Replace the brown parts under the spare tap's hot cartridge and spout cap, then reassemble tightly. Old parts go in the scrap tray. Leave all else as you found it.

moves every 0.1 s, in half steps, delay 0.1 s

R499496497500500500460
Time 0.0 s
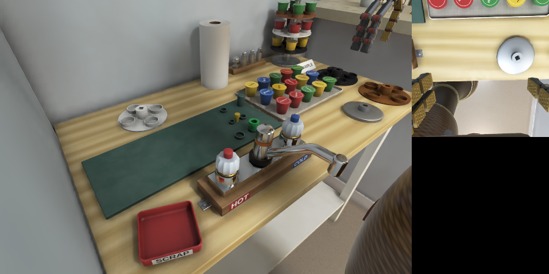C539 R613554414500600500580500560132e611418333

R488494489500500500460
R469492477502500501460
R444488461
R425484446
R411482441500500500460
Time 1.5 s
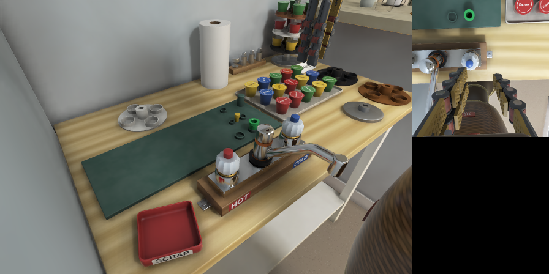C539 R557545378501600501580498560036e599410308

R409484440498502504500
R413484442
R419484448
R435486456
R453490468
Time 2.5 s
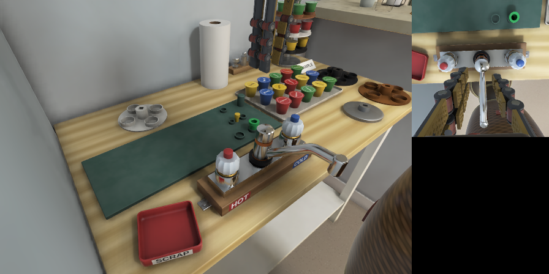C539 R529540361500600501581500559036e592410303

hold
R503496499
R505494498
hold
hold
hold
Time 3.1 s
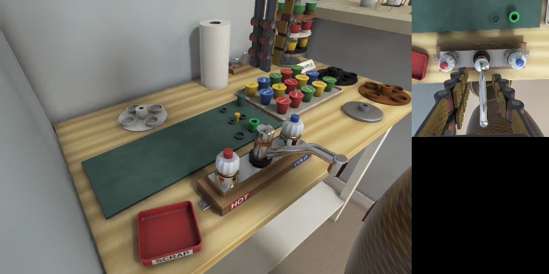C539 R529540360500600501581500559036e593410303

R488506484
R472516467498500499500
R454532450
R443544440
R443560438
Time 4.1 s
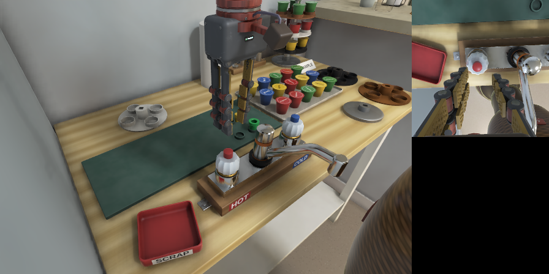C539 R510566341501600500581499559036e571419308

R503522499
hold
R504498497
hold
hold
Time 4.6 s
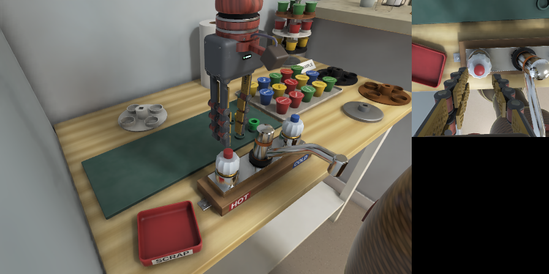C539 R510569341500600500581500559036e570420309

hold
R502514501
R502530501
R503542499
R500542500
R503534499
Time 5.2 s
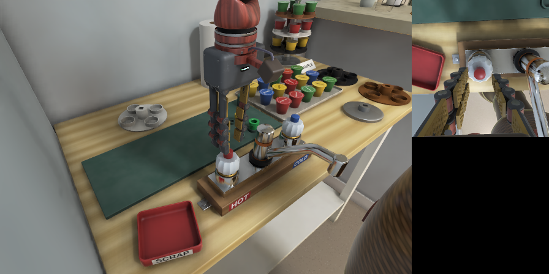C539 R509575341501600500581500559036e566423311

R503522499
R503508499501500503500
hold
hold
R504496500500500500471
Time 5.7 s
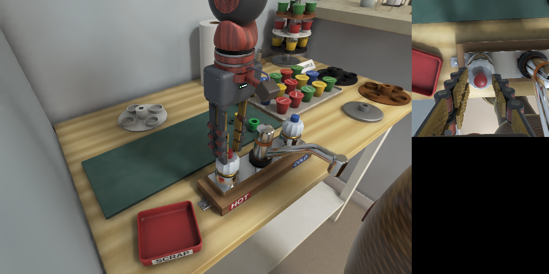C539 R509581341500600500581500559036e562426312

hold
hold
R503496499
hold
hold
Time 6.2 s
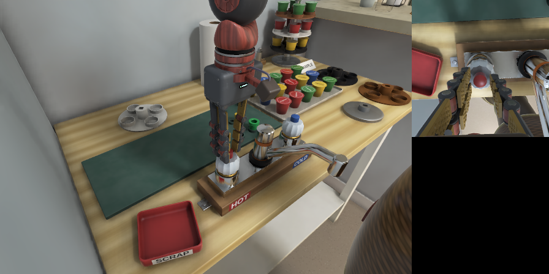C539 R509581341500600500581500559025e562426313

hold
hold
hold
hold
hold
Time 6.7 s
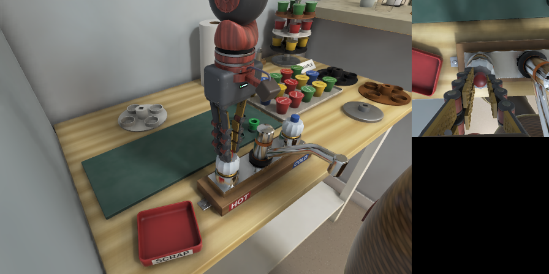C539 R509581341500600500581500559019e562426312

hold
hold
hold
R503490499
R503484499
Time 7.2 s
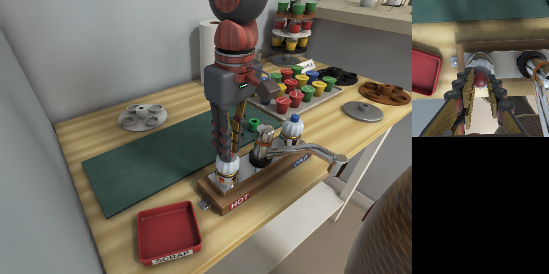C539 R509581341500600500581500559019e562426312

R503478499
R504480502
R501476514
R500476530
R499494556
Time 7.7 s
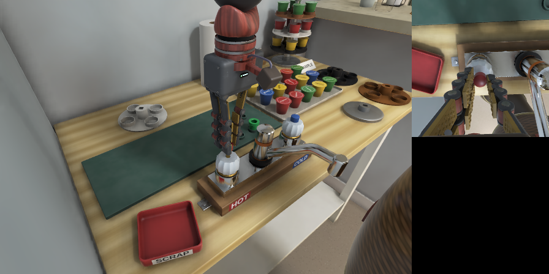C539 R509576343500600500581500559019e565424312

R500520581
R499538595
R498546597
R499556590
R500566580
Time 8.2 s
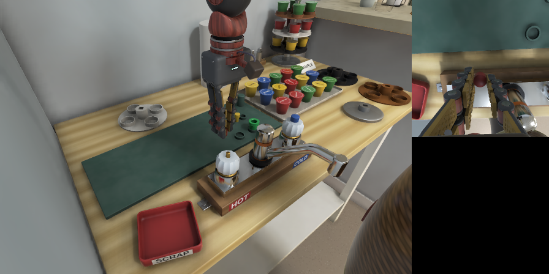C539 R508586367500600499581501559019e558433328

R501578562
R501586544
R503578524
R502560510
R502536501
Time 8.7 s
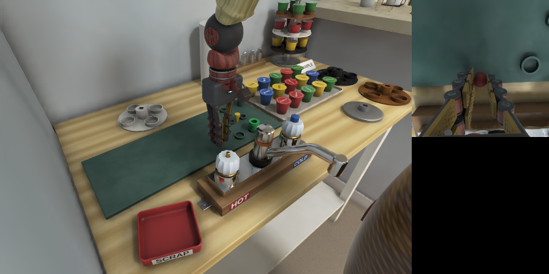C539 R508605378501600499581500559019e551446339

R505520496
R504506497
hold
hold
R503500499
R503502499
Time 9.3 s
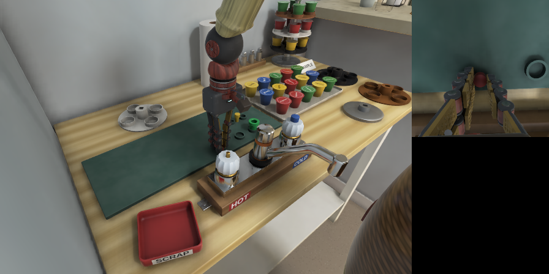C539 R508609378500600500581500559019e549450341

hold
hold
R503500499
R503498499500500500515
hold
hold
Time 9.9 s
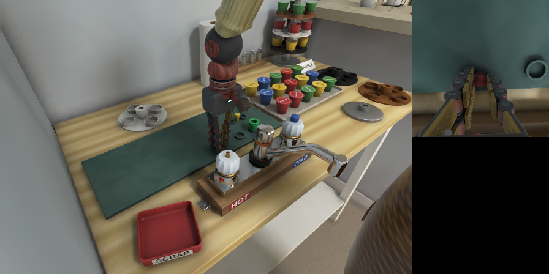C539 R508609378500600500581500559019e549450341

hold
R503496499
hold
R503492499
R504476500
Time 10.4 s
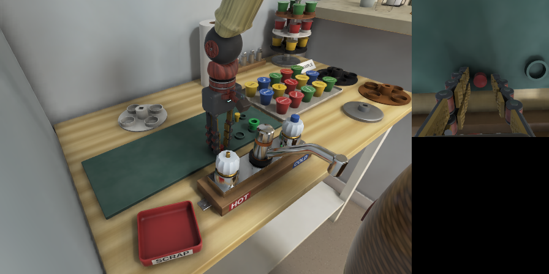C539 R508609378500600500581500559034e549450341

R502454496500500500533
R497428485
R491416466
R485416447
R484426428
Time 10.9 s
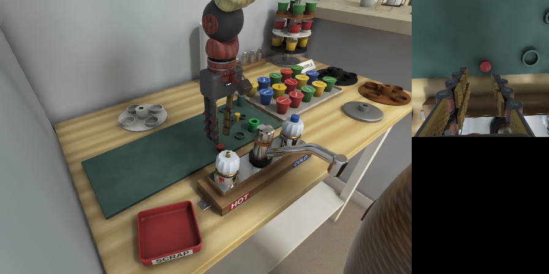C539 R506594373500600500581500559035e553441335

R490438417
R500448411
R514456410
R525464411
R531482426
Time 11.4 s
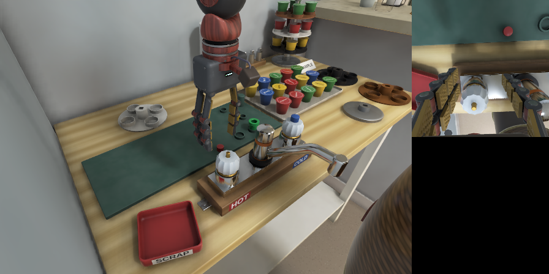C539 R505580351500600501581499559067e559429318

R527504444
R518530471497500501500
R507548490
R504548497
R503534499
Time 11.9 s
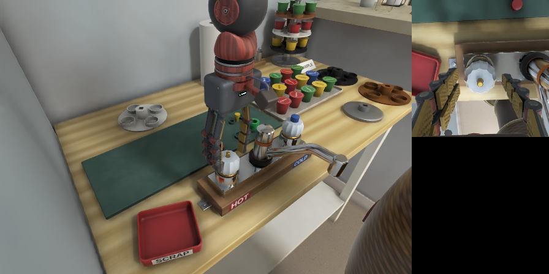C539 R509586341500600500581500559067e560428314

R504514497
hold
hold
R504496500500500500469
hold
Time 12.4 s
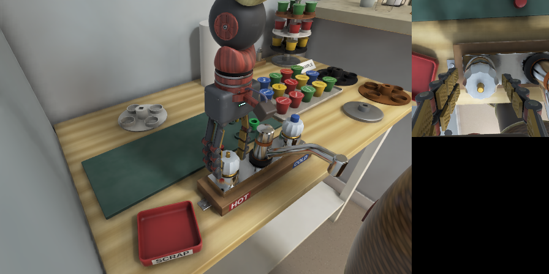C539 R509590341500600500581500559067e558430315

hold
hold
R503496499
hold
hold
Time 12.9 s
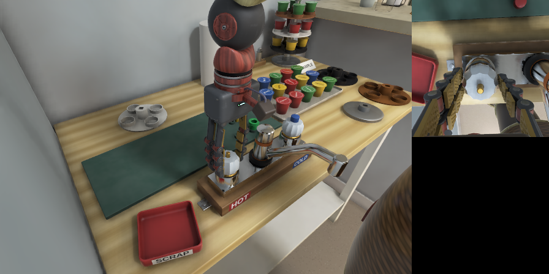C539 R509590341500600500581500559051e557431315

hold
hold
hold
hold
hold
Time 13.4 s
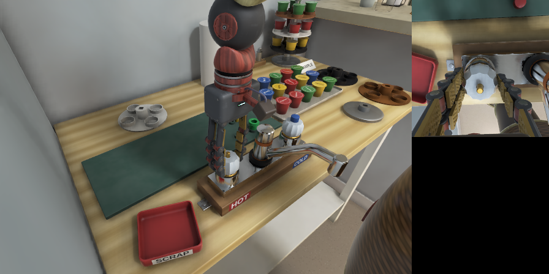C539 R509590341500600500581500559050e557431315

hold
hold
R503478499
R503458499
R503440499
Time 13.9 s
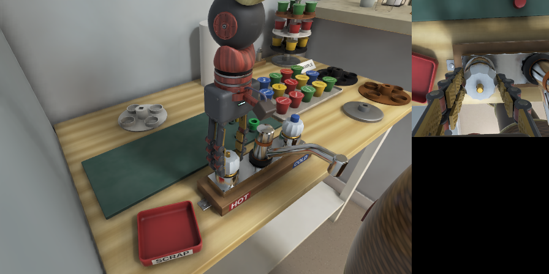C539 R509589341501600500581500559049e558430315

R503432499
R503418499
R499422502
R492438511
R482470525
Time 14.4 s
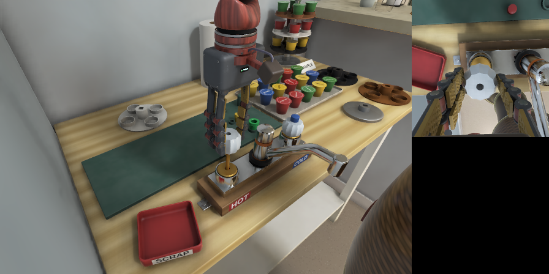C539 R509572341499600500581500559049e567422310

R462516545
R447540560
R441550568
R441548568
R447550565
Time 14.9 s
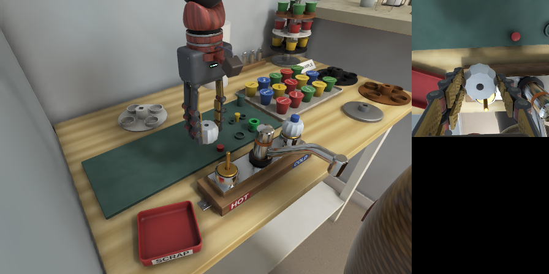C539 R496579355501600499581500559049e557429318

R448550563
R445552564
R445556564
R451562558
R461568547
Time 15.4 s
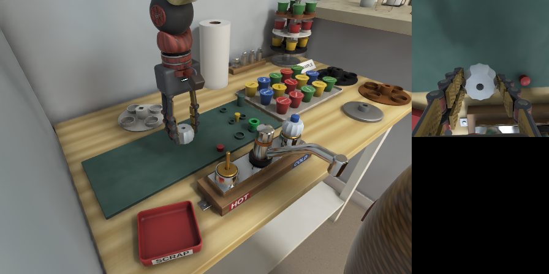C539 R481594372501600499581500559049e543446331

R478562529
R491548513
R501530503
R505518498
R503508499
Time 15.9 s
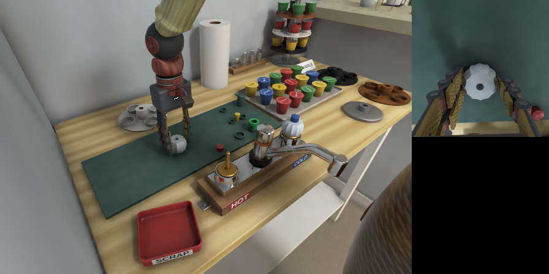C539 R476607378500600500581500559049e535459338

hold
hold
hold
R504500500502500501515
hold
R504500500500500500500
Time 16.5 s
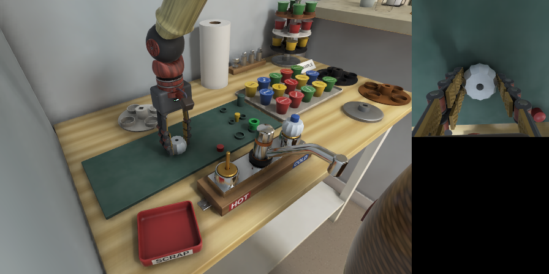C539 R476608378500600500581500559049e535460338

hold
hold
hold
R504494497
hold
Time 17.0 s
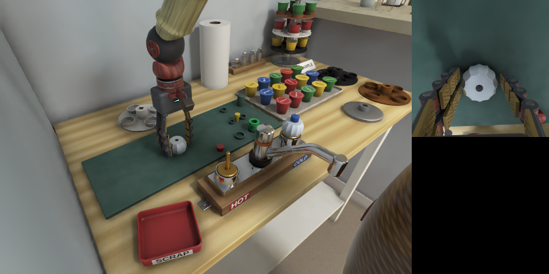C539 R476609378500600500581500559065e535460338

R504482497
R503462499
R507446495
R517442484
R535448464500500500507
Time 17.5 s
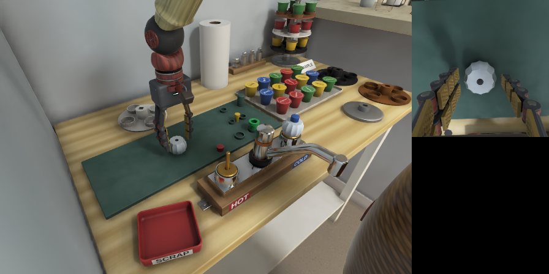C539 R477602378500600500581500559064e537456336

R553458442
R569470426
R575474420
R576478418
R575478420
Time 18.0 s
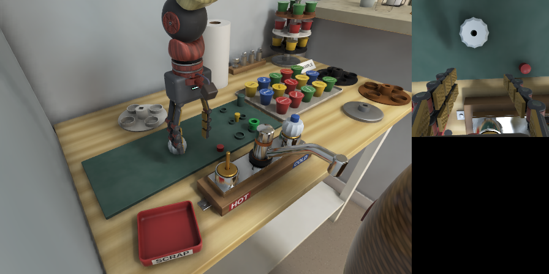C539 R490593363499600501581500559071e547441327

R573482423
R568488428
R554504441
R536524463
R518536483
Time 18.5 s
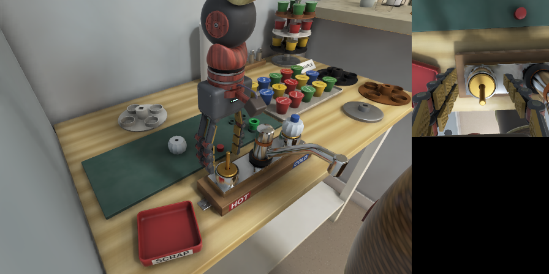C539 R507590343499600501581500559071e557432316

R507536495
R503526499
hold
hold
R506494497500500500478
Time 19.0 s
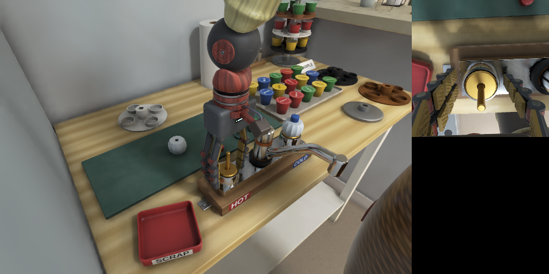C539 R509598341500600500581500559071e553436317

hold
R502498501
hold
hold
hold
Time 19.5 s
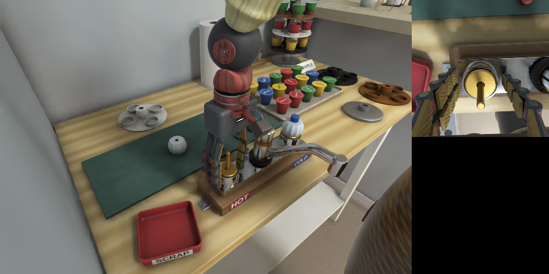C539 R509598341500600500581500559064e553436318

hold
hold
hold
hold
hold
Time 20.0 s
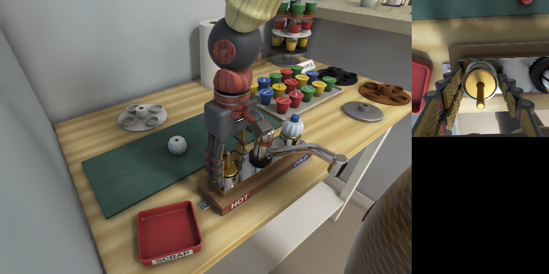C539 R509598341500600500581500559054e553436317

hold
R503476499
R503452499
R503432499
R505428498
R504426500
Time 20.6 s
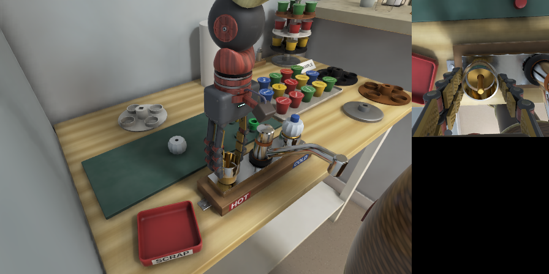C539 R509588341500600500581500559054e558431315

R499426502
R487436507
R470456513
R443490526
R422520535
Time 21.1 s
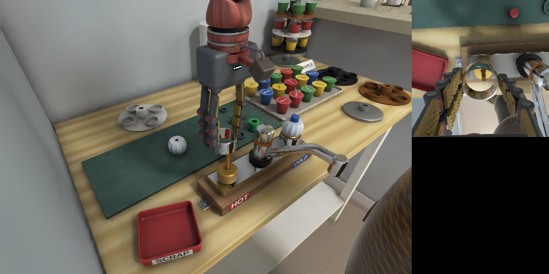C539 R505574343500600500581500559054e565424311

R413542540
R410552540501500503500
R413554540
R414552538
R414552538
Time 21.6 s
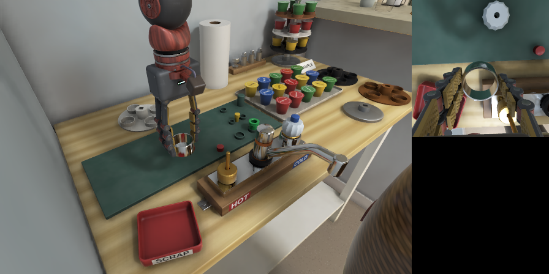C539 R481586354501600499581499559054e546438320

R414554538
R413556540
R421558537
R440554527
R464546517
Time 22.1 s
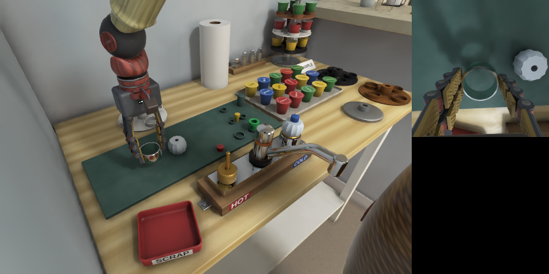C539 R459602364501600499581499559054e529459328

R485530508
R499518502
R504506500
hold
hold
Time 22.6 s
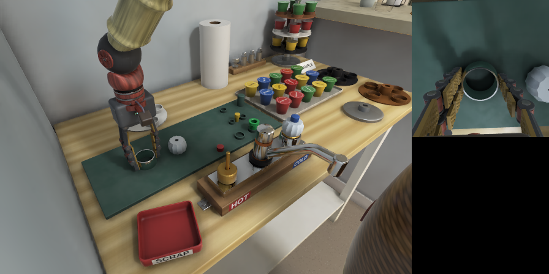C539 R455609365500600500581500559054e525467330

R502498501500500500515
hold
R503498499
hold
hold
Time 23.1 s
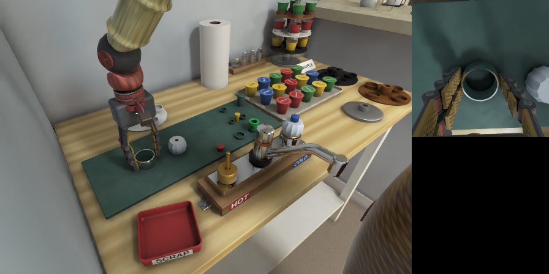C539 R455609365500600500581500559060e525467330

hold
R504492497
R503474499
R505452498500504500500
R520434492499528502500
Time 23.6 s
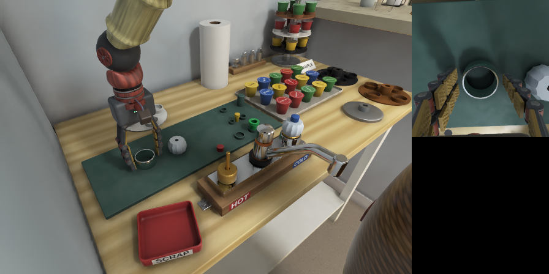C539 R455606365500600500581500559069e525466329

R541428483500554500492
R564430473500572500500
R582440465498578499500
R591450460498582499500
R591452462498582499500
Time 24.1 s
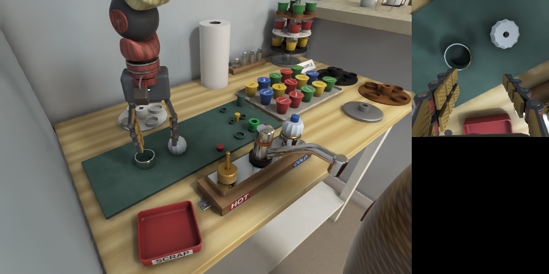C539 R469590359499600500600501508069e536449324

R591454462498582499500
R593456461499582497500
R594456460499584497500
R592458459498584499500
R589474461498582499500
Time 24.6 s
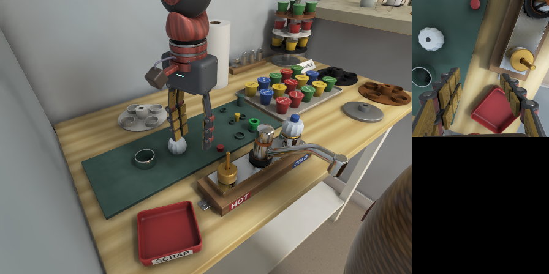C539 R493579348499600501578501437061e554432316

R581496466496582498500
R564536473496582498500
R543566482498582499500
R524580490499582497500
R509574496500580500500
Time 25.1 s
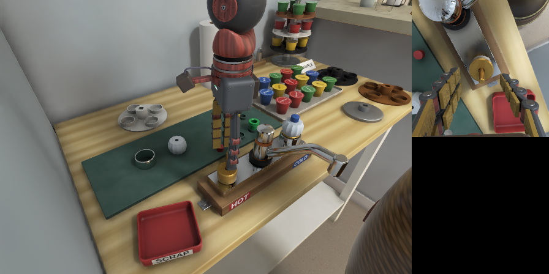C539 R509586341499600500514500401061e561428313

R505556498500560500500
R505534498500538500474
R505512498500518500500
hold
R503496499
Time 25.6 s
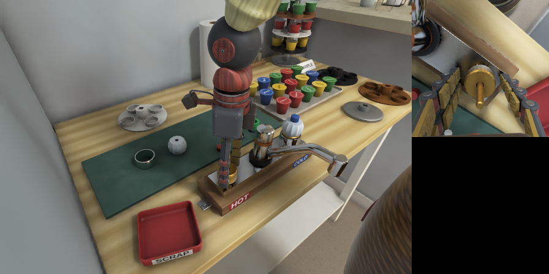C539 R509598341500600500475500403061e553436317

hold
hold
hold
hold
hold
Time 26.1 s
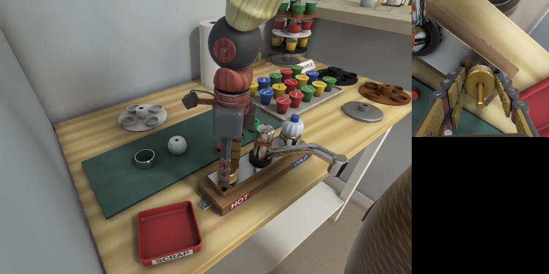C539 R509598341500600500475500403045e553436317

hold
hold
hold
hold
hold
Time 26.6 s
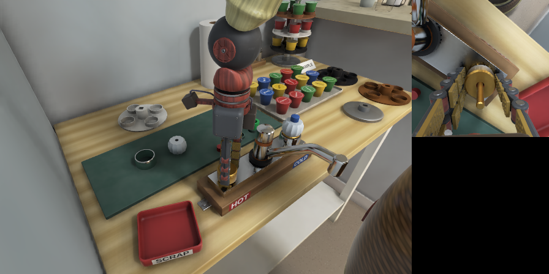C539 R509598341500600500475500403044e553436317

R503496499502456501500
R503496499502410501500
R503496499502386501500
R503496499500384500500
R501496498500384500500
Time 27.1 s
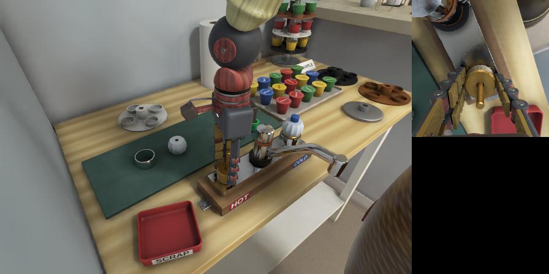C539 R509598341500600500536500407044e554436317

R501496498500386500500
R501496498500386500500
R501496498500386500500
R501496498500386500500
R502496496500386500500
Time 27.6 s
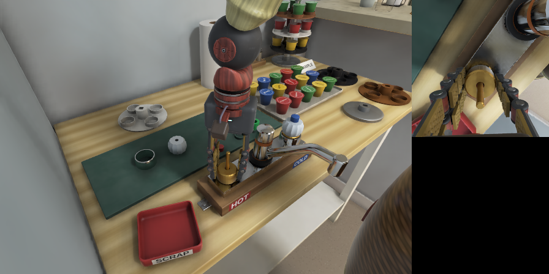C539 R509597341500600500599500483044e554436317

R504496497500386500500
R504496497500386500500
R504496497500386500500
R504496497500386500500
R504496497500386500500
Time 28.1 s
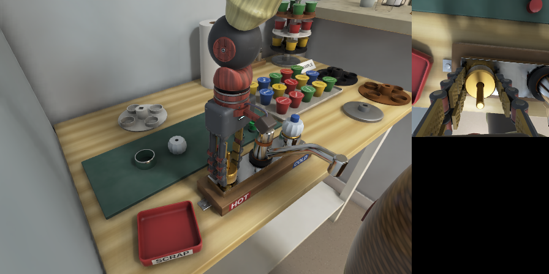C539 R509597341500600500565500576044e554436317

R504496497500386500500
R504496497500386500500
R504496497500384500500
R504496497500384500500
R504496497500386500500
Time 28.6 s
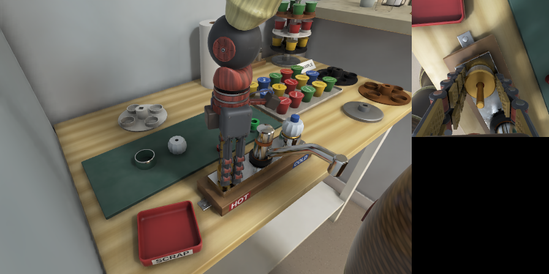C539 R509597341500600500467500594044e554436317

R504496497500386500500
R503496499500386500500
R504496500500386500500
R504496500500386500500
R503496499500386500500
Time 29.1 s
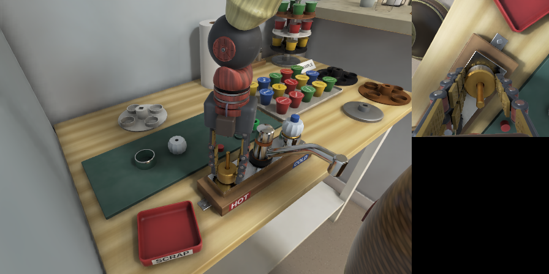C539 R509597341500600500402500520044e554436317

R503496499500386500500
R503496499500386500500
R503496499500394500500
R503496499500432500500
R503496499500472500500
